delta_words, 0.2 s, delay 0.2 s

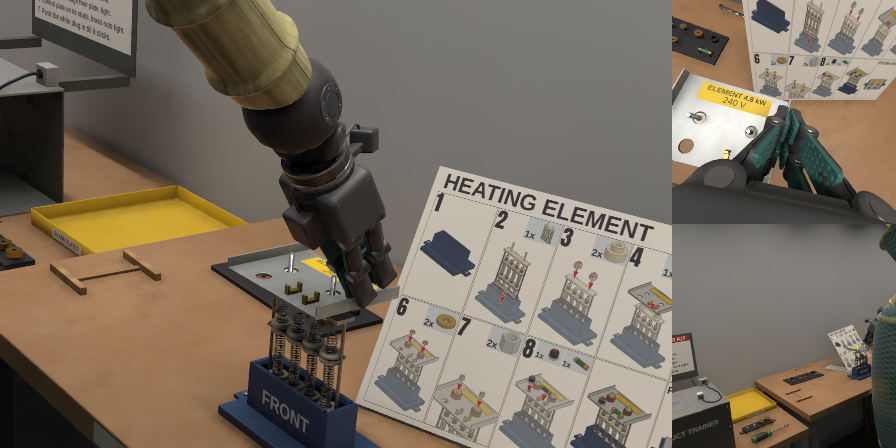R 72 430 1039, 39 84 38, 66 3 -75, 1. Camera 646, 3 34 94, 100 -9 0

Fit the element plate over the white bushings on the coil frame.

R left 1 down 1 near 1 tipaway 0 close 1
